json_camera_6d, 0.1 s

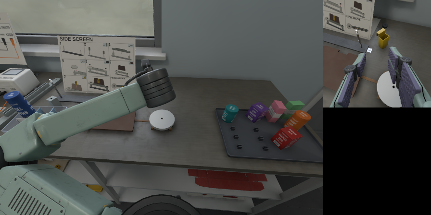R -60 -68 540, -20 -11 97, 97 -17 18, 44. Base. Head 0 44. Camera 509, 0 -72 -69
{"arm": {"position": [-0.060, -0.068, 0.540], "rotation": [-0.147, -0.979, -0.140, 0.969, -0.172, 0.179], "gripper": 0.044}, "base": [0.000, 0.000, 0.000], "head": [0.001, 0.766]}

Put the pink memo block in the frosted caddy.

{"arm": {"position": [-0.002, -0.066, 0.543], "rotation": [-0.120, -0.985, -0.122, 0.981, -0.137, 0.140], "gripper": 0.044}, "base": [0.000, 0.000, 0.000], "head": [0.001, 0.766]}
